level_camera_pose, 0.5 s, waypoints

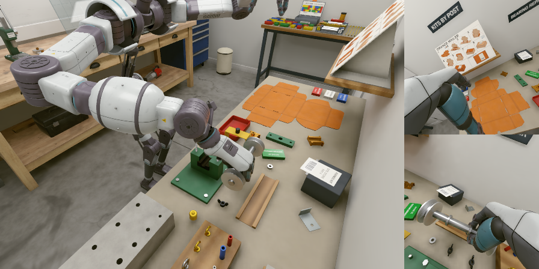R 108 536 464, 10 98 17, 86 0 -51, 0, tips 25 57 150, 34 71 153, 9 57 152. L 293 194 1154, 0 100 0, -91 0 42, 119, tips 22 14 152, 30 -130 154, 6 -130 154. Base. Camera 656, 0 63 78, 100 0 0
R527634366510598517586500449000t500500500i500500500m500500500 L573548538500600500409500542119t500500500i500500500m500500500 B500500500

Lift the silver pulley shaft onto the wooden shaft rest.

R541650357511598518587499451000t501529485i496482493m498496498
